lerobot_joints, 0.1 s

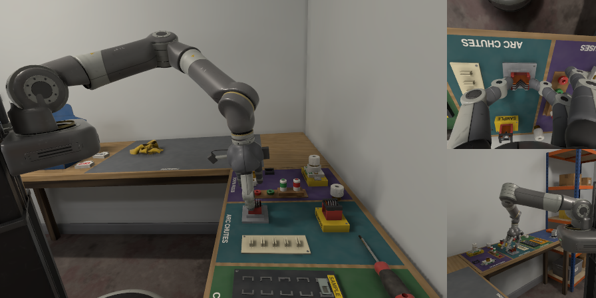R joints -8 73 -67 107 -73 -77 59, 483 -332 61, 9 2 -100, 68 73 8, 31, tips 0 -29 176, 30 94 176, 0 25 178, -30 102 174. Torso joints 824. Base. Camera 71 -812 414, 54 78 -30, 80 -59 -8
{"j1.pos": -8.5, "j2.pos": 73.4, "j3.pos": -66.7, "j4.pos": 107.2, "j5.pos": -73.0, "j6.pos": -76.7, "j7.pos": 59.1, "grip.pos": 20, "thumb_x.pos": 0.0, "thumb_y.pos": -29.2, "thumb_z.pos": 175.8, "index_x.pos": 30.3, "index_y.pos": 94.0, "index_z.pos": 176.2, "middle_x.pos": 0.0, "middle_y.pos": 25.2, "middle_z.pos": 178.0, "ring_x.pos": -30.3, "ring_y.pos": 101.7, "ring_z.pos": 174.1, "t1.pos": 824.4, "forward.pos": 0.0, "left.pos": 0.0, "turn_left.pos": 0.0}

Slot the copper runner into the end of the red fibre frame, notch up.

{"j1.pos": -8.3, "j2.pos": 73.6, "j3.pos": -66.5, "j4.pos": 107.2, "j5.pos": -72.7, "j6.pos": -76.5, "j7.pos": 58.8, "grip.pos": 11, "thumb_x.pos": 0.0, "thumb_y.pos": -21.3, "thumb_z.pos": 173.7, "index_x.pos": 30.3, "index_y.pos": 94.1, "index_z.pos": 176.1, "middle_x.pos": 0.0, "middle_y.pos": 13.4, "middle_z.pos": 174.7, "ring_x.pos": -30.3, "ring_y.pos": 108.4, "ring_z.pos": 169.4, "t1.pos": 824.5, "forward.pos": 0.1, "left.pos": 0.0, "turn_left.pos": 0.0}
